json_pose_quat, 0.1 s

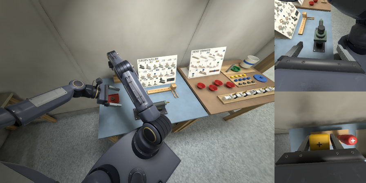R 746 -376 971, 36 -20 -91, -48 -87 0, 62. L 347 -164 1109, -40 -71 -58, -87 49 0, 110. Base. Head -41 53. Camera 31 -49 1589, 46 -39 -80, -65 -76 0
{"right": {"position": [0.746, -0.376, 0.971], "rotation": [0.054, 0.946, -0.244, 0.204], "gripper": 0.062}, "left": {"position": [0.347, -0.164, 1.109], "rotation": [0.396, 0.449, -0.766, 0.233], "gripper": 0.110}, "base": [0.000, 0.000, 0.000], "head": [-0.707, 0.925]}

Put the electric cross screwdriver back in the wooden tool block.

{"right": {"position": [0.745, -0.376, 0.971]}}
